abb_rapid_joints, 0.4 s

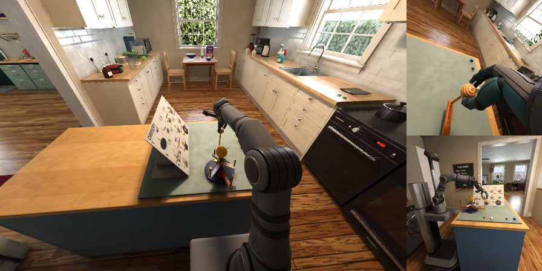R joints 5 22 13 79 -31 50 59, 607 2 1038, 9 11 -99, 80 -60 0, 36, tips 13 16 104, 20 64 105, 6 64 105. Torso joints 495. Base. Head -5 39. Camera 25 152 1478, 77 -7 -63, -9 -100 0
MoveAbsJ [5.3,22.2,12.9,78.9,-31.4,49.7,59.1], vmax, fine, tool0;
g_MoveTo 35.8;
Set_thumb [13.1,15.5,103.9];
Set_index [20.4,63.8,104.8];
Set_middle [5.6,64.0,104.9];
Set_torso [495.4];
Set_base [0.0,0.0,0.0];
Set_head [-4.9,39.4];

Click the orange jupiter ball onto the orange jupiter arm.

MoveAbsJ [5.2,22.3,12.8,79.1,-31.5,49.5,59.3], vmax, fine, tool0;
g_MoveTo 27.1;
Set_thumb [13.0,22.5,104.0];
Set_index [19.5,59.5,105.0];
Set_middle [5.6,58.5,105.1];
Set_head [-4.8,39.4];
